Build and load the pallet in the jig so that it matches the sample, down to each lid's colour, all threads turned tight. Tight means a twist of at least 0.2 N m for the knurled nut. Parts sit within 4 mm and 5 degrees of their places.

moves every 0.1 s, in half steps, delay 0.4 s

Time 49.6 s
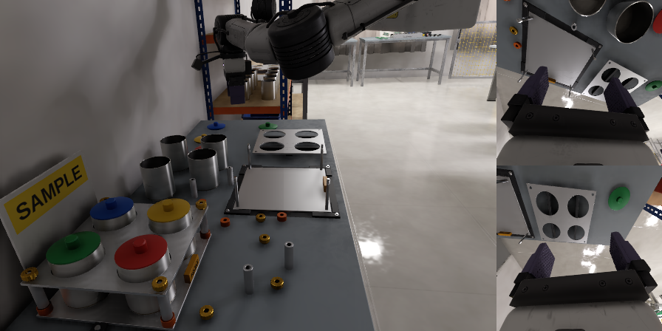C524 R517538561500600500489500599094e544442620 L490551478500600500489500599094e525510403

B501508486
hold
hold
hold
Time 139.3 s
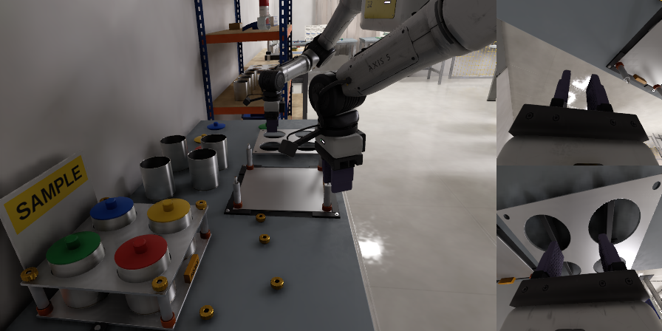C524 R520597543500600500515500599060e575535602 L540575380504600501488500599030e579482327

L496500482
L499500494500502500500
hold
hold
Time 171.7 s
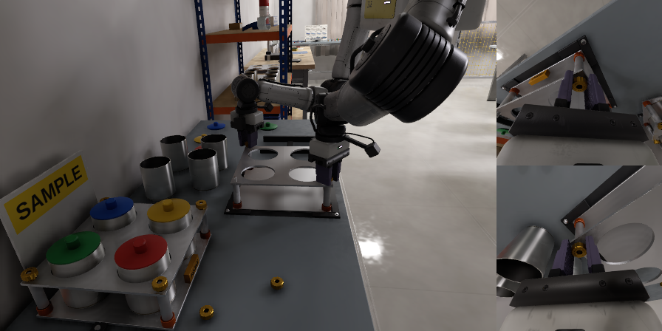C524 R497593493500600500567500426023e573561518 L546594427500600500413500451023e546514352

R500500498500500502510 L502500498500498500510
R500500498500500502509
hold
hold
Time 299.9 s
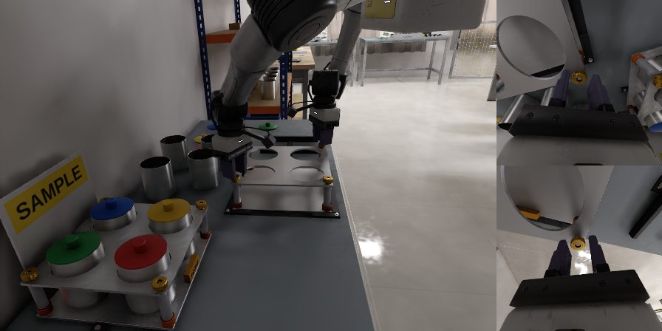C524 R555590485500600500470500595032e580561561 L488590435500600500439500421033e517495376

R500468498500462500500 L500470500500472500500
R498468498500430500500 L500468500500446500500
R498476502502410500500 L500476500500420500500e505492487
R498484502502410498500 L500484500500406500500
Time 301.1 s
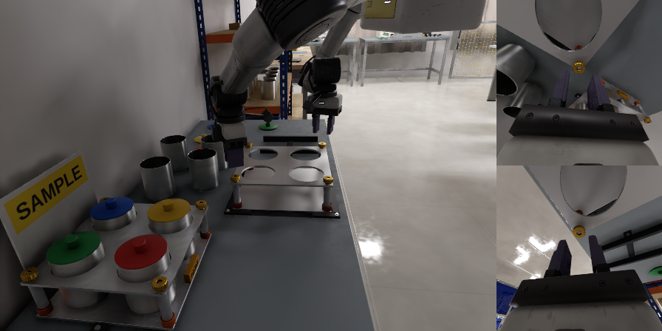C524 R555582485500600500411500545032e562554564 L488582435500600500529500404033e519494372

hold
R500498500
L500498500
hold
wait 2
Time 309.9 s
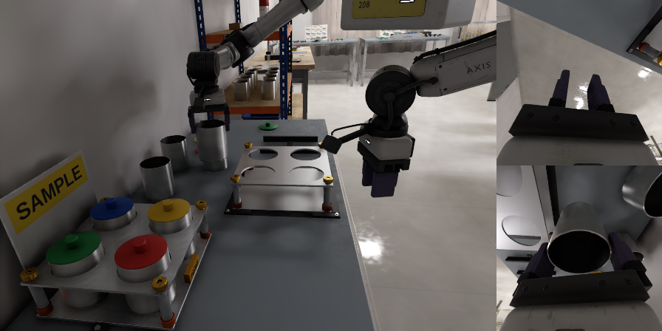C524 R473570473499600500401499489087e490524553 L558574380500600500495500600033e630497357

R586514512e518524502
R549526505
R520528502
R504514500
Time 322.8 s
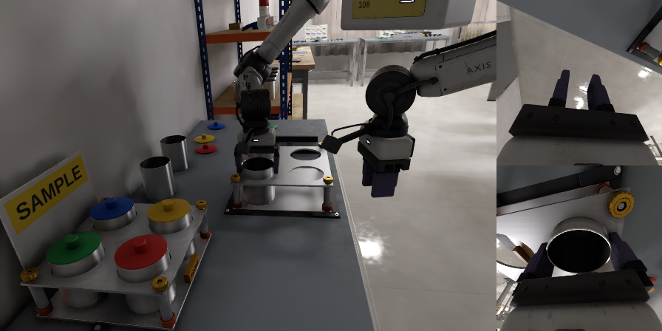C524 R503593446500600500401500515089e503539527 L558574380500600500495500600033e630497357

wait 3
R500488500
R500470500
R498446500e480480502
R492434505
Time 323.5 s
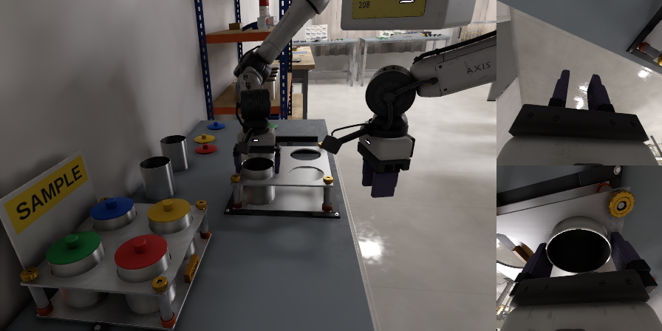C524 R503594446500600500401500515094e503539528 L558574380500600500495500600033e630497357

R474446523
R450468543
R424490568
R406500582
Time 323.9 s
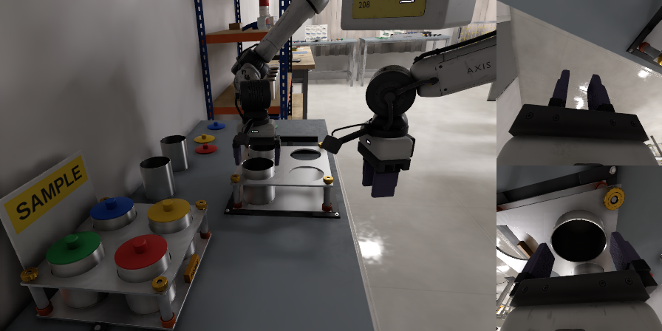C524 R503584446500600500401500515094e500536528 L558574380500600500495500600033e630497357

R397506591
R395506593
R395506593
R393506593
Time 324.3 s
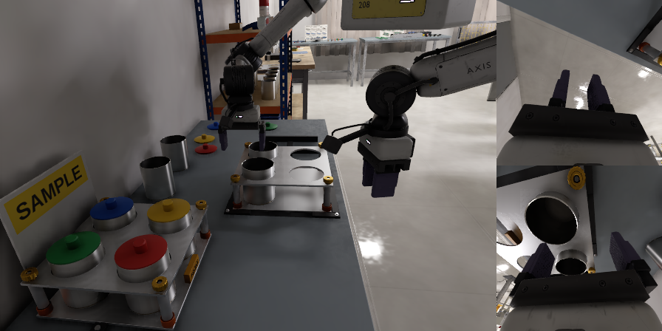C524 R491580456500600500401500515094e496533536 L558574380500600500495500600033e630497357

R393504591
R395504591
R395504591
R397506591
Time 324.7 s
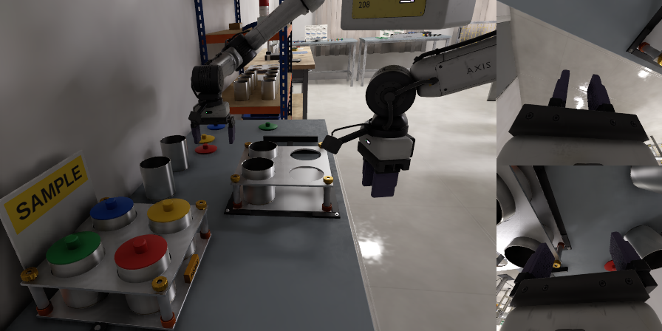C524 R470581476500600500401500515094e492527552 L558574380500600500495500600033e630497357

R407504580
R424502566e491478509
R448502545
R467502527
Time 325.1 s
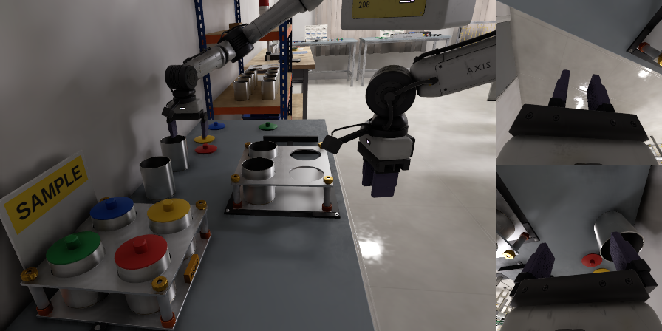C524 R447582495500600500401500515094e490520562 L558574380500600500495500600033e630497357

R485502514
hold
hold
hold
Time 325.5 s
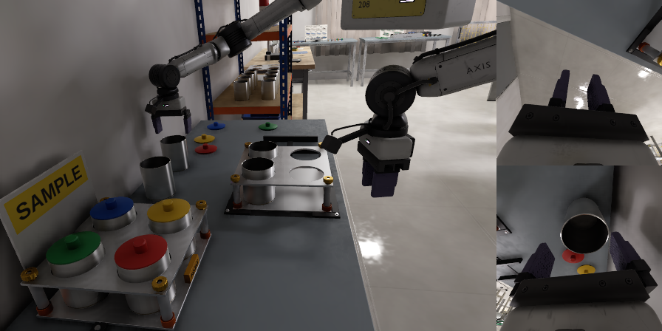C524 R433583508500600500401500515094e488516564 L557574380500600500495500600033e630497357

hold
R500514498
R498528498
R500542498
R500546500
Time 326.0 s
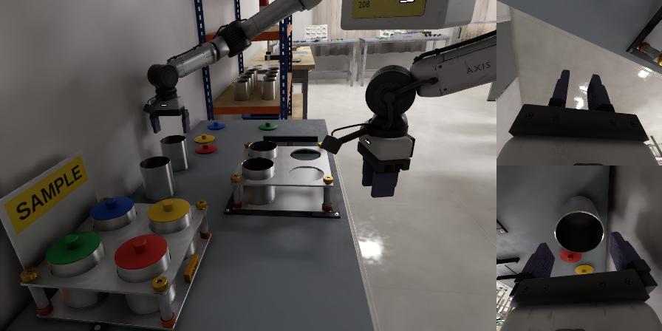C524 R432583508500600500401500515094e488516564 L558574380500600500495500600033e630497357

R500544500
R500534500
R500518500
hold
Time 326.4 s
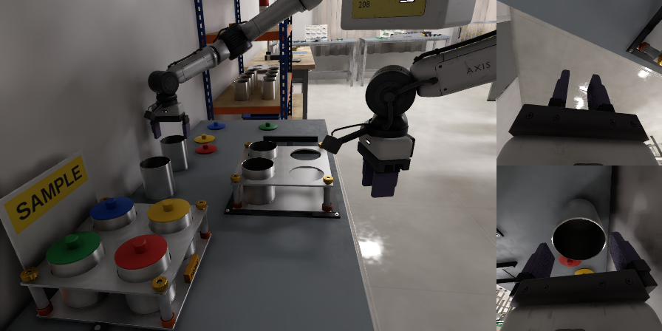C524 R432589508500600500401500515094e489518562 L558574380500600500495500600033e630497357

hold
hold
R500500498500500500482
hold
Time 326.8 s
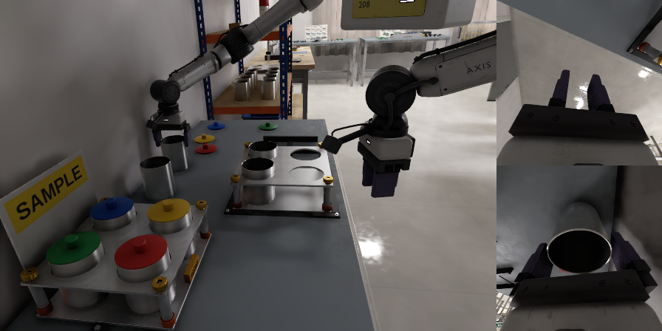C524 R432595508500600500401500515094e490521559 L558574380500600500495500600033e630497357

R500500500
hold
hold
hold
R500498500
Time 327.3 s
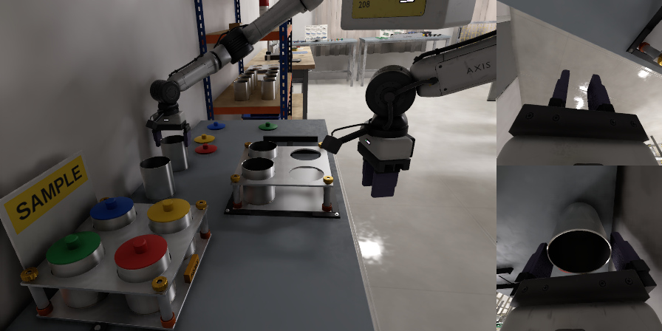C524 R432595508500600500401500515088e490521559 L558574380500600500495500600033e630497357

R500488500
R500470500
R500438500
R504410498
R523386492
R547380483
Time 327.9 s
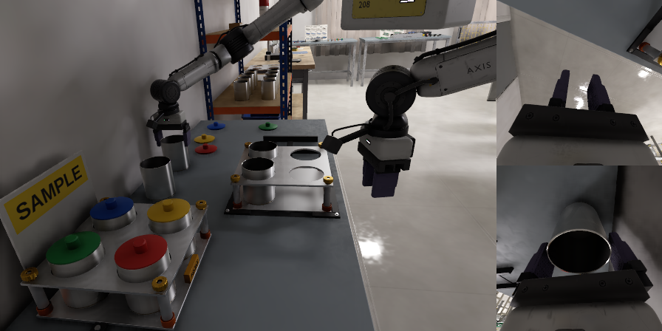C524 R433593508500600500401500515088e489520560 L558574380500600500495500600033e630497357

R578398474e499464548
R605426465e504476540
R625456459e509492529
R632478457e510508515
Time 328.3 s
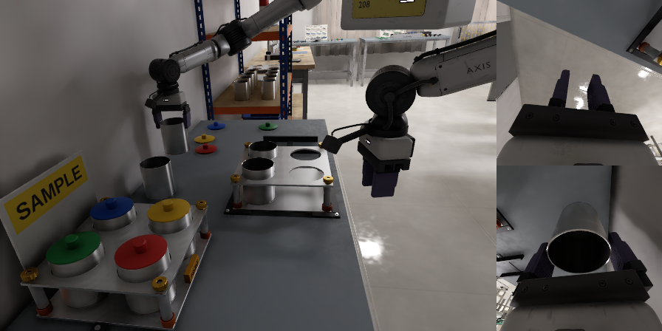C524 R437572506500600500401500515088e488513569 L558574380500600500495500600033e630497357

R635490458e510518503
R634494456e509524491
R634494456
R636496456
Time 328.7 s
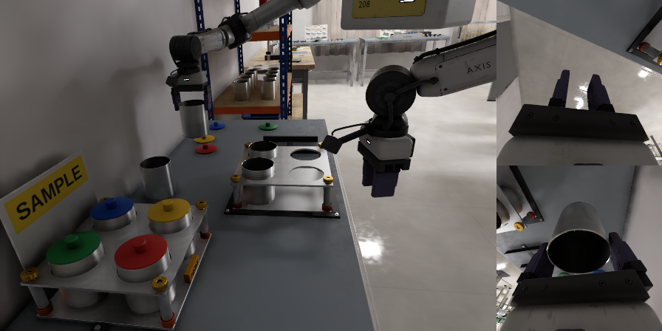C524 R457562500500600500401500515088e489510575 L558574380500600500495500600033e630497357

R636496456
R636496456
R634494456
R634494456e508546423
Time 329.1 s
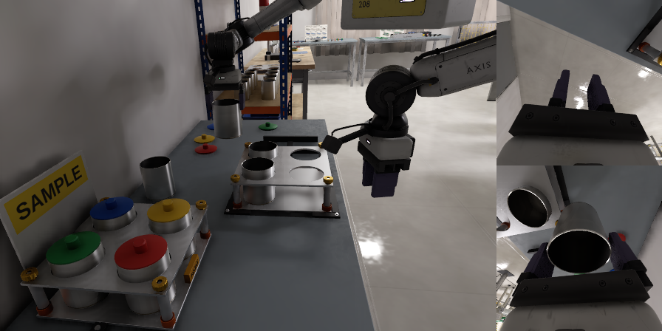C524 R485561491499600500401499515088e491515573 L558574380500600500495500600033e630497357

R632494457e493520410
R625496459e484500399
R601510466e498508416
R574526476e516526442
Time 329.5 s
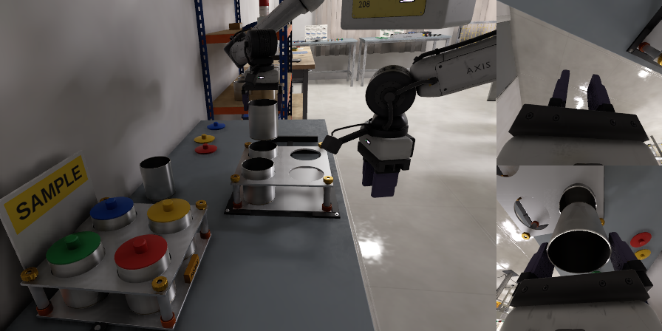C524 R513561482500600500401500515088e493525563 L558574380500600500495500600033e629497357

R543534488e519526474
R518530496e512516495
R502516498
hold
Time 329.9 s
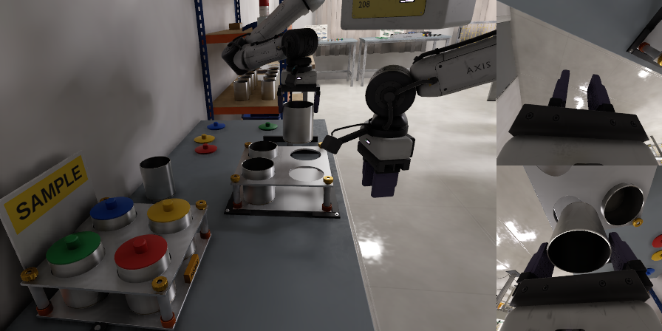C524 R536563475500600500401500515088e493529544 L558574380500600500495500600033e630497357

hold
hold
R498496500
hold
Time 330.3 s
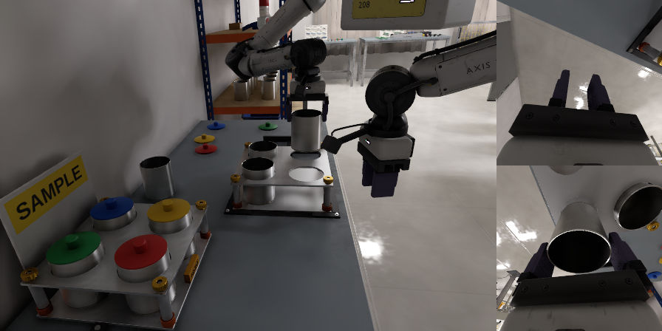C524 R540568474500600500401500515088e496533541 L558574380500600500495500600033e630497357

hold
R500504500
R498512500
R498518500
R498518500
R500514500
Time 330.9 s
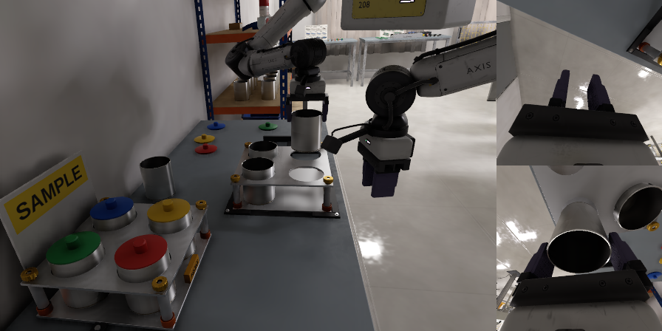C524 R540569474500600500401500515088e496533541 L558574380500600500495500600033e630497357

R500512500
R500510500
R500510500
hold
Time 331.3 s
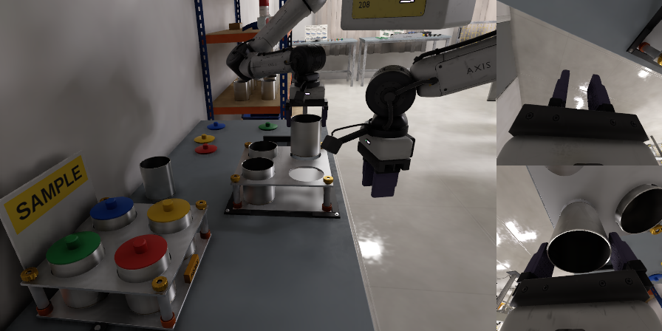C524 R540572474500600500401500515088e496534542 L558574380500600500495500600033e630497357

hold
hold
R498506500
R498518500
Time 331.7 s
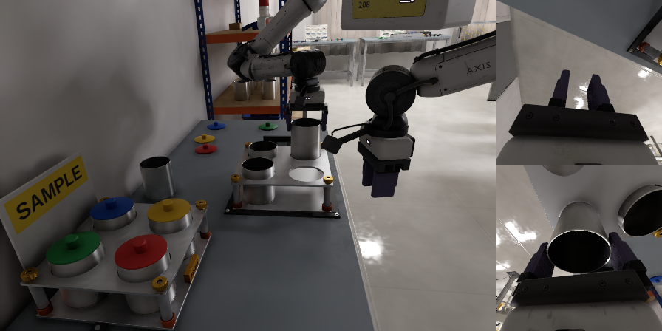C524 R540575474500600500401500515088e497535543 L558574380500600500495500600033e630497357

R500536500
R500546498
R500552498
R500552500
R500540500
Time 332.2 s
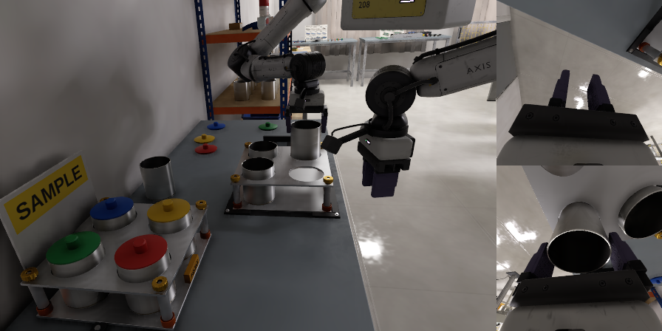C524 R540577474500600500401500515088e498535543 L558574380500600500495500600033e630497357

R500526500
R500514500
R500512500500500500510
hold
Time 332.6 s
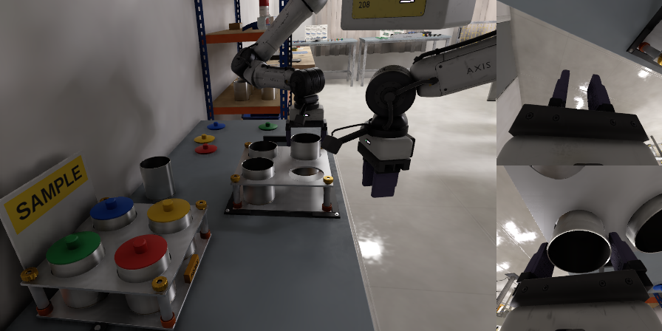C524 R540588473500600500401500515088e501538545 L558574380500600500495500600033e630497357

hold
hold
R500500500
hold
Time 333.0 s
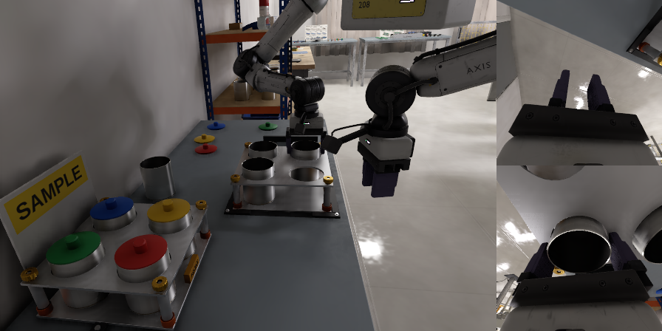C524 R540593473500600500401500515088e502539545 L558574380500600500495500600033e630497357

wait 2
R500488500
R500470500
R496446500e481482494
R490432499498502500500e475474494
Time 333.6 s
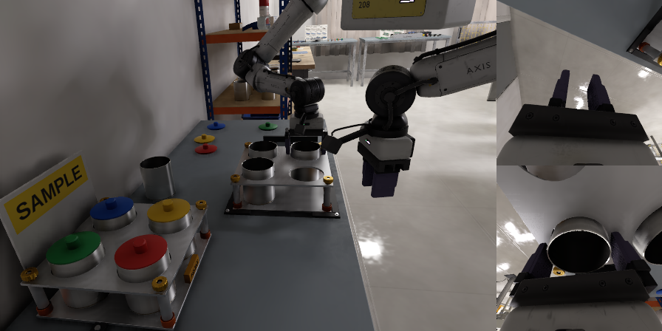C524 R540593473500600500401500515094e502539545 L558574380500600500495500600033e630497357

R461444496498508500500
R431468491496514500500
R396492486494520503500
R372502485492526503500
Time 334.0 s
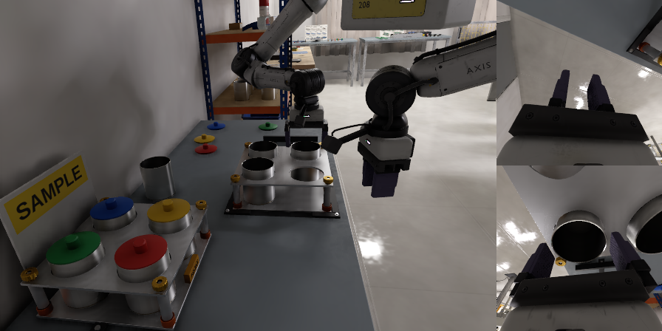C524 R539584473500600499401500515094e499536545 L558574380500600500495500600033e630497357

R360504484492528503500
R356504482492528503500
R356504482490530505500
R356504482490530505500
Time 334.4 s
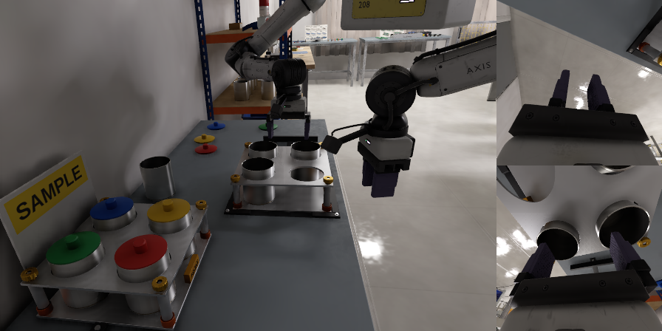C524 R524580471499600497403500526094e495531548 L558574380500600500495500600033e630497357

R358504482490528505500
R358504482492528505500e484480481
R358504482493530507500
R356502482493530507500
